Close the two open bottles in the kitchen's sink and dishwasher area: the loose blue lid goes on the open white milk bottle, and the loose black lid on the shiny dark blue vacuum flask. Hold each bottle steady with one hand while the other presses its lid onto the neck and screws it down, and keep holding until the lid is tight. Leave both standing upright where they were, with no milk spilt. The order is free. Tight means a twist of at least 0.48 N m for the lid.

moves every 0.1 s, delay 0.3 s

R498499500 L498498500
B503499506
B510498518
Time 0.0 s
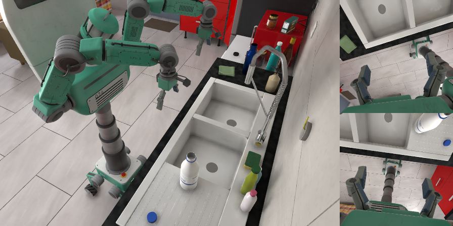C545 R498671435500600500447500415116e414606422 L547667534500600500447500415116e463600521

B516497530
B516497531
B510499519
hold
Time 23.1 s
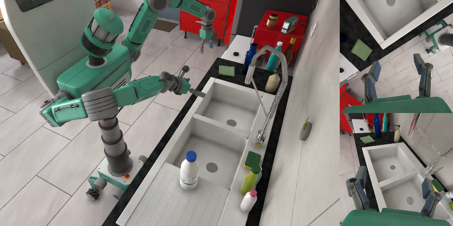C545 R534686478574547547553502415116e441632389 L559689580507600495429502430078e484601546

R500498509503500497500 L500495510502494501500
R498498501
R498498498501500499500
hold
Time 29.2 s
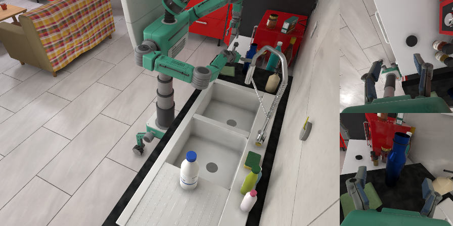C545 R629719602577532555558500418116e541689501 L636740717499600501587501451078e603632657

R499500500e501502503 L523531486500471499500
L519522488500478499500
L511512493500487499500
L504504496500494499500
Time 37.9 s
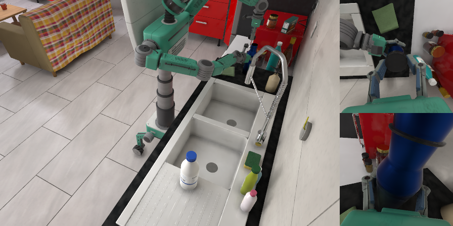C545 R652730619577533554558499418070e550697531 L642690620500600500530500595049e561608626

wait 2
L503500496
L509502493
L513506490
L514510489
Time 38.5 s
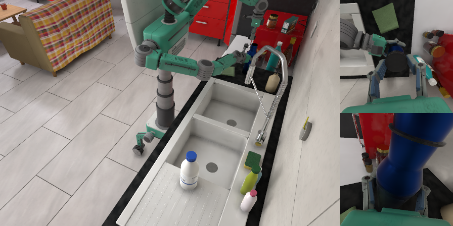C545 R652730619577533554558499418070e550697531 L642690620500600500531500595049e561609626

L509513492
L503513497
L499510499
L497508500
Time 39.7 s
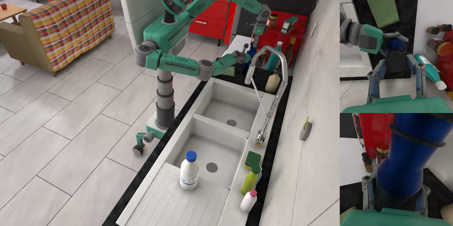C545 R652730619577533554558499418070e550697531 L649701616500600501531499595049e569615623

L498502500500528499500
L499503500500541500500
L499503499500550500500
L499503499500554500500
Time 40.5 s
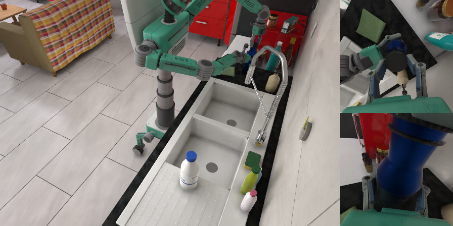C545 R652730619577532554558500418069e550697531 L649702616500600500591500542049e573611633

L498502499500556500500
L499502500499556500500e519505530
L499502500499556500500
L499502500500556500500
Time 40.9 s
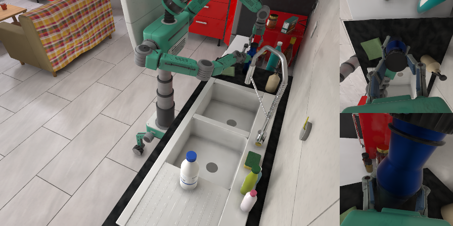C545 R652730619577532554557500418069e550697531 L648702616500600500592500461049e578609645

R498498500 L498502499500556500500
L499502499500556500500
L499502500499556500500e521514526
L499501500499556500500
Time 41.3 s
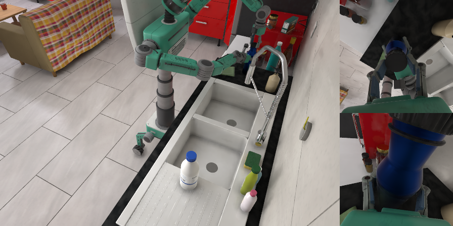C545 R652730619577533554557500418069e550697531 L648703616500600500533500406049e584610657

L499501500500555500500
L498501499500555500500
L498501499500556500500e518519518
L499501499500556500500
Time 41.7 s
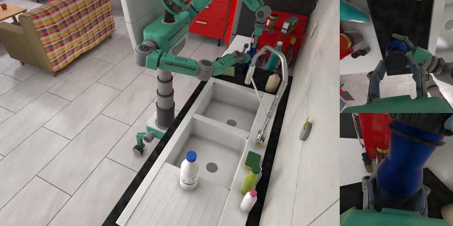C545 R652730619577533554557500418069e550697531 L649703616500600500443500418049e591615670

L499501499500556501500
L499501499500556500500
L498501499500556500500
L498501499500557500500e514520512
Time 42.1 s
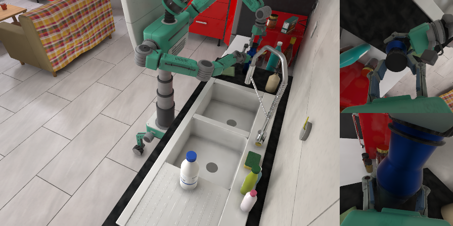C545 R652730619577532554557500418069e550697531 L649703616500600500403500476049e595619676

L498500499500558500500
L498500500500558500500
L498500499500558500490
L497500499500552500490
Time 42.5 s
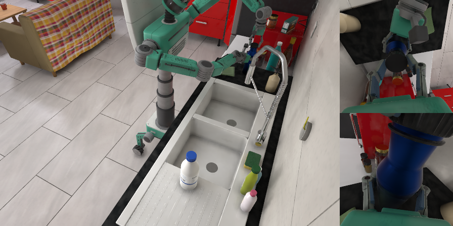C545 R652730619579532553556500417069e549699531 L649703616500600501416499554048e600625682

L498500499500543500490e509515505
L498499499500526500500
hold
hold
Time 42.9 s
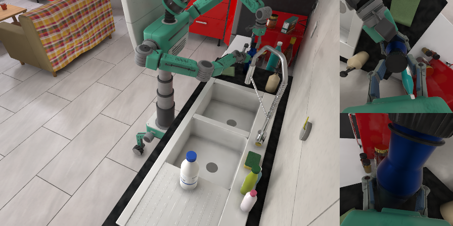C545 R653730619579533552555500417069e549699531 L649703616500600501478499598049e603630685

L497499499500504500500
hold
hold
R496499501500496500540 L498499499500503500529
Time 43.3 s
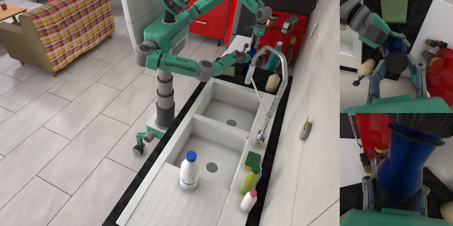C545 R653730619579533552555500416069e549699531 L649703616500600501498499600048e604632686

R496499501500496500540
R497499498500498500540
R497499498500499500540
R498499499500499500540 L498498500
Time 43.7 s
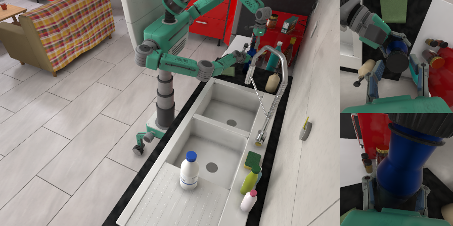C545 R652730619578532554557500418069e549698531 L649703616500600501500499600073e604632686

R498499499499500500531
hold
R497498500500500500500
R495497498 L498494500
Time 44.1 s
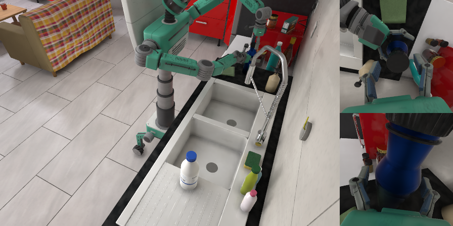C545 R652730619577533555558500418116e550697531 L649703616500600501501499600077e604632686

R490495494 L498488501
R481492488 L495479505
R471488482 L489470512
R463485478 L483467522
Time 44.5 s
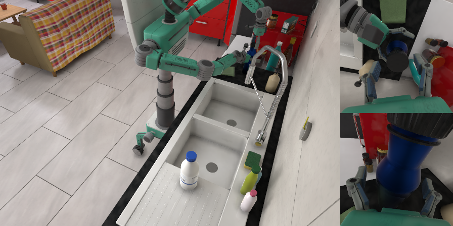C545 R651730619577533554558500418116e550697530 L649702616500600501501499600078e604632686

R460483476 L479472531
R462483477 L478480535e488502537
R466485479 L479487535
R473488483 L483493529
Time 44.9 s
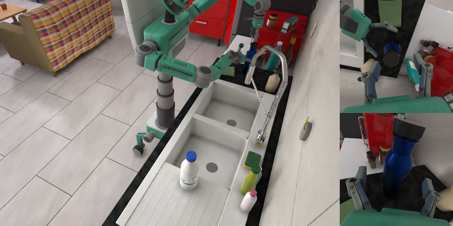C545 R639725610577533554558500418116e546698516 L644691623501600501501499600077e599628693

R481492488 L487496519
R489495493 L492498510
hold
hold
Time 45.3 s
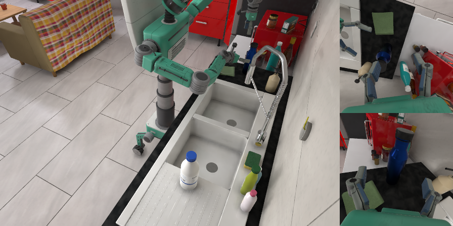C545 R626719602577533554558500418116e540697501 L636686637501600500501500600077e593629709

L499498499
R498498500
hold
hold
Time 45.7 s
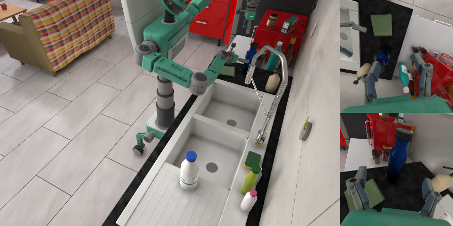C545 R624719601577533554558500418116e538697498 L635686639500600501501499600077e592629711

hold
hold
hold
hold
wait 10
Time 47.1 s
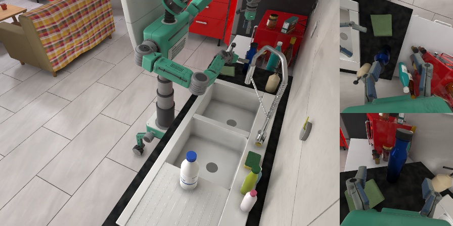C545 R624719601577533555558500418116e538697498 L635686639500600501501499600077e592629711

done
